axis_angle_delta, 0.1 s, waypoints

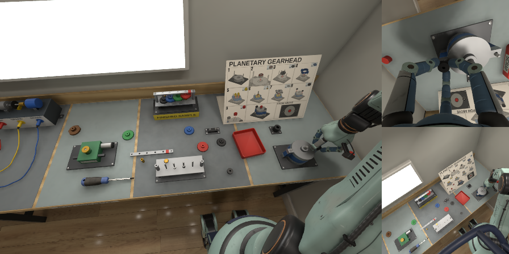R 281 -340 91, 1 -1 -100, 69 72 0, 22, tips 0 -22 147, 14 7 147, -15 11 147. Base. Head -6 58. Camera 42 203 700, 53 -5 -85, -10 -99 0

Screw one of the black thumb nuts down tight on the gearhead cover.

position: 0.0 -0.1 0.0; rotation: 0.01 -0.01 -1.00 55.1; gripper: 0.4; thumb: 0.0 1.2 -0.5; index: -1.3 -0.7 -0.8; middle: 1.6 -1.2 -0.8
base: 0.0 0.0 0.0
head: -0.2 -0.1
